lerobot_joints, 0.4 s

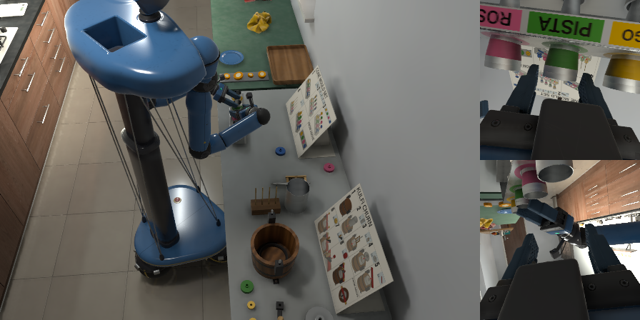R joints 13 -12 116 62 -99 98, 383 -87 195, 15 86 -48, -99 15 -3, 68. L joints -4 -10 99 56 -55 110, 486 35 116, 51 -72 -47, 82 58 0, 58. Torso joints 744. Base. Camera -688 -1220 1587, 46 48 -75, 72 -69 0
{"right_j1.pos": 13.2, "right_j2.pos": -12.1, "right_j3.pos": 115.6, "right_j4.pos": 62.4, "right_j5.pos": -99.4, "right_j6.pos": 98.3, "right_grip.pos": 72, "left_j1.pos": -3.9, "left_j2.pos": -9.6, "left_j3.pos": 98.5, "left_j4.pos": 56.2, "left_j5.pos": -55.3, "left_j6.pos": 109.7, "left_grip.pos": 62, "t1.pos": 743.7, "forward.pos": 0.0, "left.pos": 0.0, "turn_left.pos": 0.0}

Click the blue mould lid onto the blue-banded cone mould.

{"right_j1.pos": 13.3, "right_j2.pos": -5.3, "right_j3.pos": 112.3, "right_j4.pos": 57.6, "right_j5.pos": -103.7, "right_j6.pos": 87.4, "right_grip.pos": 72, "left_j1.pos": 6.9, "left_j2.pos": -11.5, "left_j3.pos": 108.1, "left_j4.pos": 52.3, "left_j5.pos": -71.8, "left_j6.pos": 102.2, "left_grip.pos": 62, "t1.pos": 743.6, "forward.pos": 0.2, "left.pos": 0.0, "turn_left.pos": 0.0}
